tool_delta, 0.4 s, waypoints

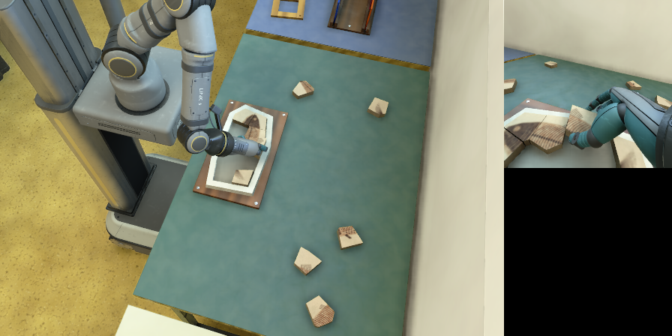R 7 955 607, 24 81 53, 92 -1 -39, 30, tips 14 9 105, 13 66 105, 5 38 53. Base. Camera 1025, 0 87 49, 100 0 0

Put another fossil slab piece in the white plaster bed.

R500503501500500500485t502521497i502481496m500500500 B490500500
